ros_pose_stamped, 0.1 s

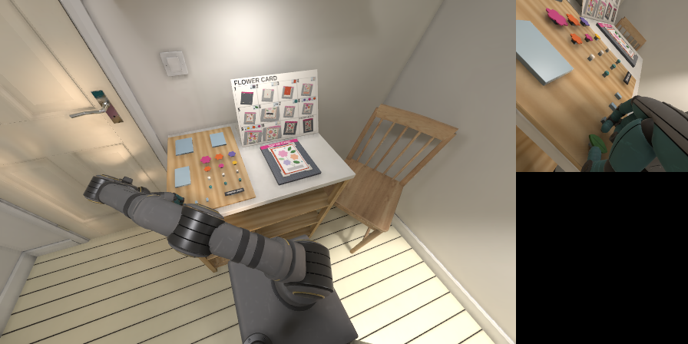R 394 334 16, 0 0 -100, 0 -100 0, 13, tips 14 21 91, 14 57 92, 6 36 62. Base. Head -18 50. Camera 13 136 578, 61 -20 -77, -31 -95 0
pose: {position: {x: 0.3939, y: 0.3343, z: 0.0157}, orientation: {x: 1.000, y: 0.001, z: 0.002, w: 0.002}}
gripper: {position: 0.0132}
thumb: {thumb_x: 0.0143, thumb_y: 0.0211, thumb_z: 0.0905}
index: {index_x: 0.0144, index_y: 0.0575, index_z: 0.0917}
middle: {middle_x: 0.0056, middle_y: 0.0363, middle_z: 0.0617}
base: {forward: 0.0000, left: 0.0000, turn_left: 0.000}
head: {pan: -0.313, tilt: 0.873}

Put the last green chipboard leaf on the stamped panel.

pose: {position: {x: 0.3944, y: 0.3339, z: 0.0149}, orientation: {x: 1.000, y: 0.001, z: 0.002, w: 0.002}}
gripper: {position: 0.0106}
thumb: {thumb_x: 0.0143, thumb_y: 0.0241, thumb_z: 0.0905}
index: {index_x: 0.0144, index_y: 0.0545, index_z: 0.0917}
middle: {middle_x: 0.0056, middle_y: 0.0363, middle_z: 0.0618}
head: {pan: -0.311, tilt: 0.873}
